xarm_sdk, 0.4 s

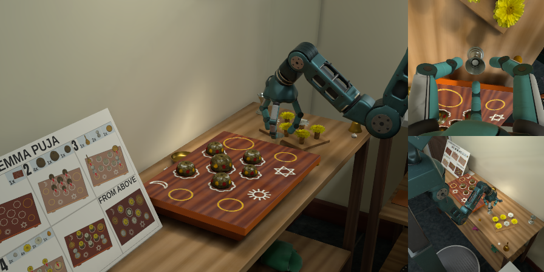R 474 12 83, 0 0 -100, -94 35 0, 57, tips 0 -37 153, 32 19 153, -32 18 152. Base. Camera -166 1531 763, 46 -79 -40, -86 -51 3
arm.set_servo_cartesian([474.0, 11.9, 83.0, 180.0, 0.1, -110.5])
arm.set_gripper_position(329)
arm.move_thumb(0.0, -36.9, 152.7)
arm.move_index(32.1, 18.5, 152.9)
arm.move_middle(-31.8, 18.3, 152.3)
base.move(0.0, 0.0, 0.0)

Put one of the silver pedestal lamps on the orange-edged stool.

arm.set_servo_cartesian([475.2, 10.4, 64.3, 180.0, 0.1, -110.5])
arm.set_gripper_position(237)
arm.move_thumb(0.0, -27.0, 152.7)
arm.move_index(24.0, 13.8, 152.9)
arm.move_middle(-25.6, 15.1, 152.3)
